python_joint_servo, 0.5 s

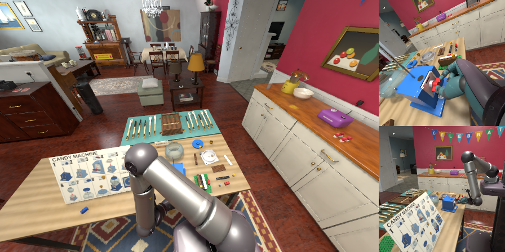R joints -47 67 21 116 103 -85 76, 352 158 93, 86 -11 -50, -12 -99 1, 8, tips 15 31 124, 16 63 125, 6 44 74, -10 40 66, -21 39 60. Torso joints 755. Base. Camera 24 139 853, 73 -15 -66, -20 -98 0
arm.servo_j([-0.826, 1.162, 0.360, 2.031, 1.791, -1.481, 1.333])
arm.gripper.move(0.008)
arm.move_thumb(0.015, 0.031, 0.124)
arm.move_index(0.016, 0.063, 0.125)
arm.move_middle(0.006, 0.044, 0.074)
arm.move_ring(-0.010, 0.040, 0.066)
arm.move_little(-0.021, 0.039, 0.060)
torso.move(0.755)
base.move(0.000, 0.000, 0.000)

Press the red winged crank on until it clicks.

arm.servo_j([-0.828, 1.148, 0.368, 2.046, 1.795, -1.478, 1.345])
arm.move_index(0.015, 0.064, 0.125)
